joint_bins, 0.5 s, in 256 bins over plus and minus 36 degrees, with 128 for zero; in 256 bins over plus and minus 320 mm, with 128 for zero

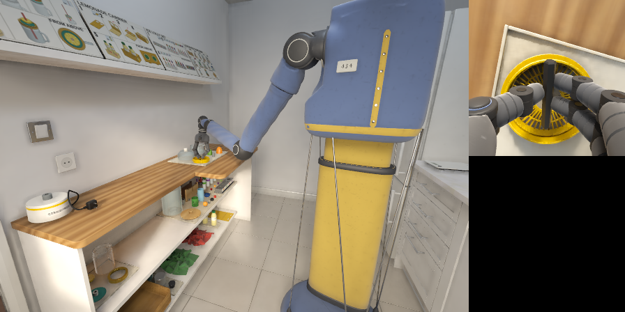R joints -4 30 116 79 -7 -108 -41, -151 -1026 907, 11 -4 -99, 42 -91 8, 7, tips 0 -14 176, 15 16 178, -15 16 178. Torso joints 911. Base. Camera 1051 50 1328, -81 -52 -26, -54 84 0

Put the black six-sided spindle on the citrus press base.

137 116 126 165 129 144 131 0 128 128 128 128 128 128 128 128 128 128 128 128 128
